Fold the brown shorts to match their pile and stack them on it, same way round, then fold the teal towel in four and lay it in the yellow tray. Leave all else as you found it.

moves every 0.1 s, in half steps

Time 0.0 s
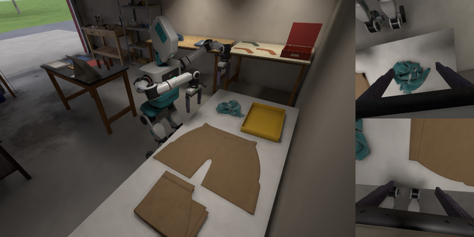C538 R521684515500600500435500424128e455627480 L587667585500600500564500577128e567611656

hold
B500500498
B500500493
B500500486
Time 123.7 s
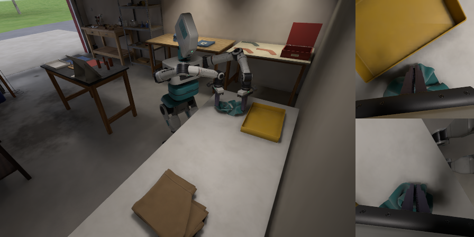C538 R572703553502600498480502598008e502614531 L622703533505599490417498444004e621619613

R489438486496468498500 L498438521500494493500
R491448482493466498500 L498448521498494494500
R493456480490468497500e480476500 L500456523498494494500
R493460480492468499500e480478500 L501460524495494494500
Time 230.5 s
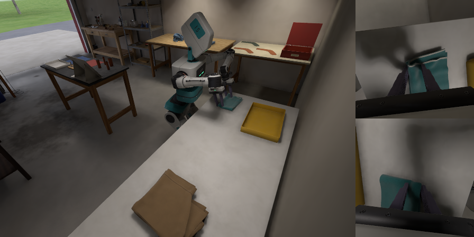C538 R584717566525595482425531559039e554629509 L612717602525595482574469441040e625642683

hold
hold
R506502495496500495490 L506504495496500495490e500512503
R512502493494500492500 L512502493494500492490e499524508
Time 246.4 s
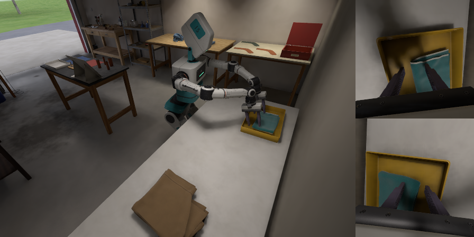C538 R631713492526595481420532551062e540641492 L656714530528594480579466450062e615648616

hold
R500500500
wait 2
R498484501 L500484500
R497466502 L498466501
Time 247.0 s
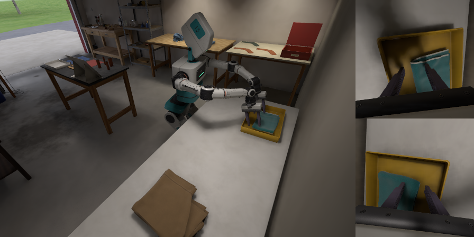C538 R631712492526595481420532551062e540640492 L656712530528594480579466450062e615647616

R494444505 L492444506
R488430507 L486430508
R481424514499500498500 L480424513
R472428519 L473428521499500498500
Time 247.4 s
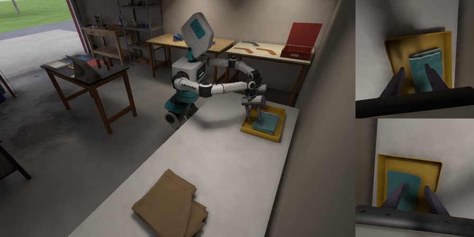C538 R628698494527594480421533551062e537634491 L653698532528594480579465450062e617640619

R463434523499500498500 L465434527499502498500
R456440528e467462490 L459442531
R446450528 L456450541502506499500
R438460524499502498500 L457458550503510498500
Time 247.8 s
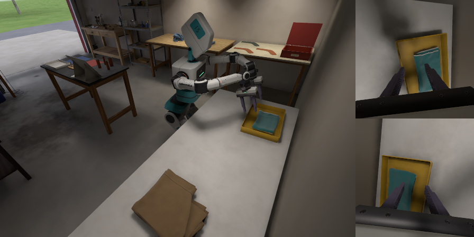C538 R619685500528594480421535550062e529626488 L644685540529593478577463448062e620632629

R432466519 L462466556505512496500
R427472513500502500500 L465472559505510496500
R424478510 L468478564504510499500
R422480506500502500500 L471480567503510500500
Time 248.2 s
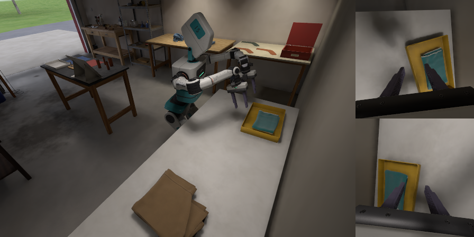C538 R603679503530593478422537551062e517624484 L637678553531593478571462441062e624628641

R421484505 L473486571504508499500
R421490505 L475490569504508499500
R430494503500500500500 L477494563503506500500
R443498501e450504490 L483498553503506500500
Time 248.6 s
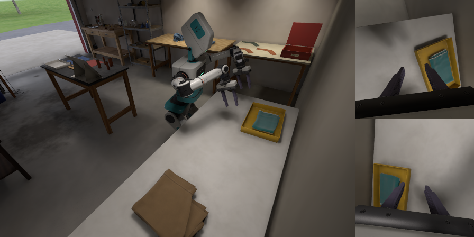C538 R586676505531592478423538551062e503625480 L632676568531592477567462437062e626627655

R457500500501502502500e464500495 L486500538
R470500500 L491500524503502500500
L497500512
hold
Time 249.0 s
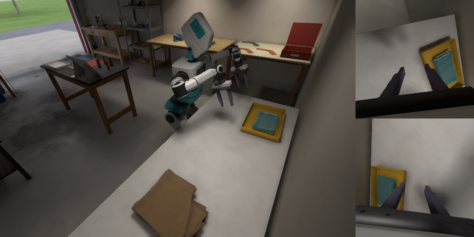C538 R580675505531593478423538552062e497625479 L630675574530593478566463435062e626627660

hold
hold
hold
hold
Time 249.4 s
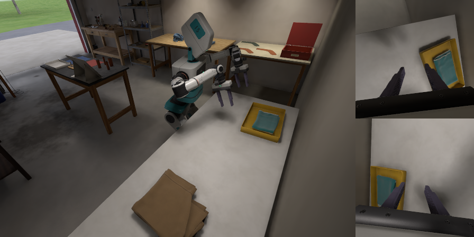C538 R580675505530593478423537552062e497625479 L630675574530593478566463435062e626627660

hold
hold
hold
hold
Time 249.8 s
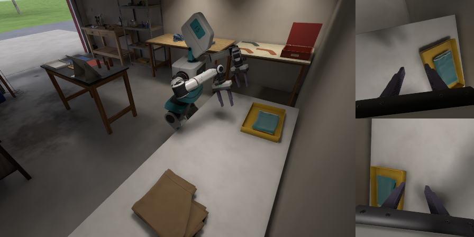C538 R580675505530593478423537552062e497625479 L630675574530593478566463435062e626627660

done
